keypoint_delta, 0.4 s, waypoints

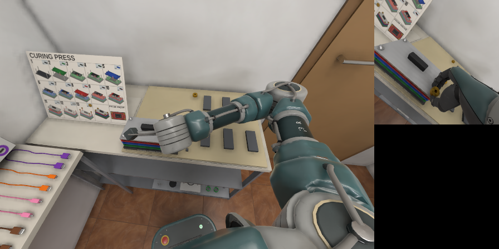R -55 463 279, -2 100 1, -3 -1 100, 21, tips 14 29 124, 24 64 125, 6 65 125, -10 43 56, -22 41 51. Base. Head -17 53. Camera 572, 0 80 59, 100 0 0

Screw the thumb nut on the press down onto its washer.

R500500499526500500481500499t501498500i500504500m500503500r500500500l501500500 E500500
